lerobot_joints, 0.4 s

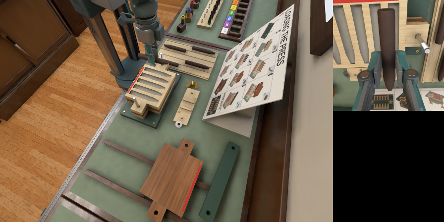R joints 31 97 83 90 1 -97 136, 592 -319 176, 0 1 -100, -23 97 1, 18. Torso joints 641. Base. Camera 902 -627 580, -30 34 -89, 81 59 -4
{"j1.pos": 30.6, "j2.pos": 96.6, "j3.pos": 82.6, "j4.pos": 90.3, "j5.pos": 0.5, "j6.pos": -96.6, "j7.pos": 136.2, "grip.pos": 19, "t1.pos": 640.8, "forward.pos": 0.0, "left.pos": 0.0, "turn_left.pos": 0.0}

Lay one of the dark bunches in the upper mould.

{"j1.pos": 36.5, "j2.pos": 93.6, "j3.pos": 121.1, "j4.pos": 128.6, "j5.pos": 0.2, "j6.pos": -93.4, "j7.pos": 130.2, "grip.pos": 17, "t1.pos": 640.7, "forward.pos": -0.1, "left.pos": 0.2, "turn_left.pos": 0.0}
